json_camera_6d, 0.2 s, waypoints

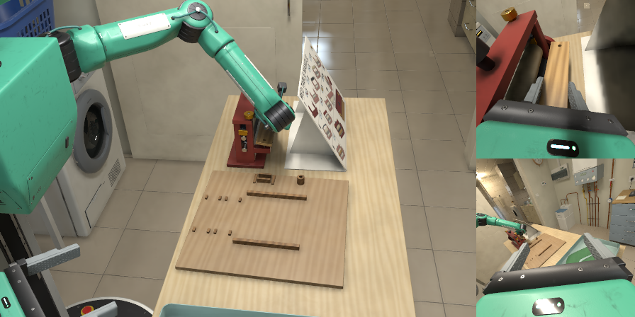R -207 170 699, 79 -27 55, 60 54 -60, 110. L 105 -136 1653, -6 -8 100, 93 37 8, 49. Base. Camera 984, -7 -80 -60
{"right": {"position": [-0.207, 0.170, 0.699], "rotation": [0.133, -0.800, -0.586, 0.599, 0.535, -0.596], "gripper": 0.110}, "left": {"position": [0.105, -0.136, 1.653], "rotation": [0.370, -0.928, -0.049, 0.927, 0.365, 0.085], "gripper": 0.049}, "base": [0.000, 0.000, 0.000]}

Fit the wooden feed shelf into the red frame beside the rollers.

{"right": {"position": [-0.207, 0.170, 0.699], "rotation": [0.132, -0.800, -0.585, 0.599, 0.535, -0.596], "gripper": 0.110}, "left": {"position": [0.105, -0.135, 1.654], "rotation": [0.370, -0.928, -0.049, 0.927, 0.365, 0.085], "gripper": 0.038}, "base": [0.000, 0.000, 0.000]}
